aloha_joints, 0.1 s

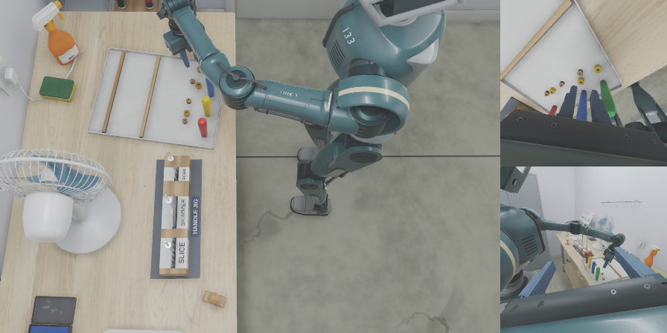R joints -6 45 53 127 -40 86 -49, 275 -286 1283, 28 96 -7, 93 -25 27, 110. L joints 84 -2 -89 49 -95 100 5, 532 15 1008, -14 17 -97, -73 -69 -2, 25. Torso joints 488. Base. Camera 267 732 2235, 3 -32 -95, -99 -17 3
[1.464, -0.028, -1.558, 0.862, -1.659, 1.737, 0.083, 0.23, -0.108, 0.792, 0.928, 2.215, -0.705, 1.492, -0.859, 1.00, 0.488, 0.000, 0.000, 0.000]

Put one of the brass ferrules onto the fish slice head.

[1.410, -0.128, -1.564, 0.701, -1.662, 1.697, 0.173, 0.23, -0.107, 0.792, 0.928, 2.216, -0.705, 1.492, -0.859, 1.00, 0.488, 0.000, 0.000, 0.000]
